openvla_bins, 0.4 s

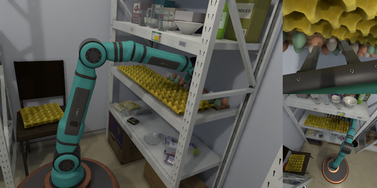R 349 -33 1242, 26 54 80, -89 -18 41, 53. Base. Camera 1410, 10 -91 -39

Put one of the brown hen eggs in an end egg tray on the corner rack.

178 126 151 147 153 142 124 128 128 128
